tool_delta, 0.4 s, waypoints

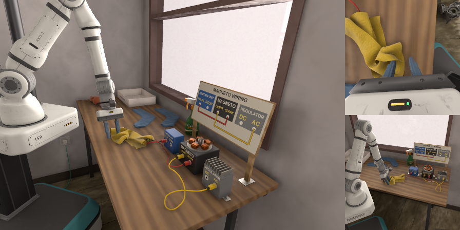R -258 420 830, 18 95 -27, -82 0 -57, 36. Base. Camera 449, 2 35 94, 100 -5 0

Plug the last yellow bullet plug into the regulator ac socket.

R500500502500500500514
